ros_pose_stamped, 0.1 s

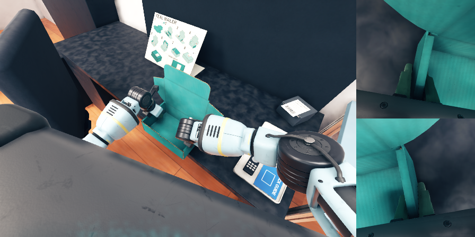R 487 69 763, 40 -13 -91, -30 -95 1, 10. L 563 296 766, 39 -13 -91, -31 -95 0, 14. Base. Head 21 53. Camera 134 26 1385, 56 22 -80, 36 -93 0
right_pose: {position: {x: 0.4872, y: 0.0686, z: 0.7628}, orientation: {x: 0.966, y: -0.149, z: 0.211, w: 0.035}}
right_gripper: {position: 0.0098}
left_pose: {position: {x: 0.5635, y: 0.2963, z: 0.7660}, orientation: {x: 0.966, y: -0.151, z: 0.205, w: 0.033}}
left_gripper: {position: 0.0141}
base: {forward: 0.0000, left: 0.0000, turn_left: 0.000}
head: {pan: 0.366, tilt: 0.924}

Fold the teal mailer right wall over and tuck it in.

right_pose: {position: {x: 0.4891, y: 0.0662, z: 0.7477}, orientation: {x: 0.965, y: -0.144, z: 0.217, w: 0.036}}
right_gripper: {position: 0.0091}
left_pose: {position: {x: 0.5661, y: 0.2975, z: 0.7649}, orientation: {x: 0.965, y: -0.150, z: 0.213, w: 0.039}}
base: {forward: 0.0001, left: 0.0000, turn_left: 0.000}
